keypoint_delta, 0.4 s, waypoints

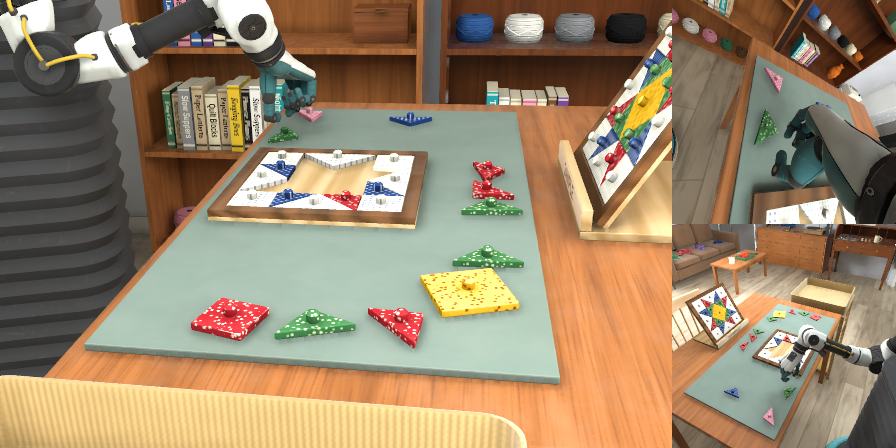R -99 362 1311, 0 100 0, 53 0 85, 10, tips 18 29 107, 18 65 107, 6 43 74, -10 40 66, -21 39 60. Base. Camera 414, -1 39 92, 100 3 0

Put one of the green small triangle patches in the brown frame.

R499506547504500494495500508t500500500i500500500m500500500r500500500l500500500 B500500500
